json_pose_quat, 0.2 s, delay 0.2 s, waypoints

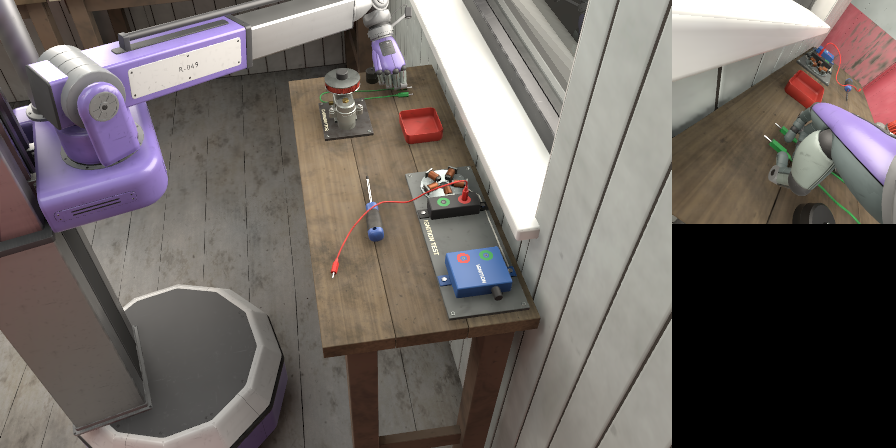R 781 178 7, 13 -2 -99, -15 -99 0, 3, tips 17 32 103, 18 64 104, 6 36 87, -9 31 78, -18 32 70. Camera 175 -1084 950, 21 66 -72, 93 -36 -6
{"arm": {"position": [0.781, 0.178, 0.007], "rotation": [0.006, 0.995, -0.077, 0.068], "gripper": 0.003, "thumb": [0.017, 0.032, 0.103], "index": [0.018, 0.064, 0.104], "middle": [0.006, 0.036, 0.087], "ring": [-0.009, 0.031, 0.078], "little": [-0.018, 0.032, 0.070]}}

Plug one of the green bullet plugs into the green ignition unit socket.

{"arm": {"position": [0.781, 0.177, -0.002], "rotation": [0.008, 0.994, -0.084, 0.068], "gripper": 0.004, "thumb": [0.017, 0.031, 0.103], "index": [0.018, 0.064, 0.105], "ring": [-0.009, 0.031, 0.079], "little": [-0.018, 0.032, 0.071]}}
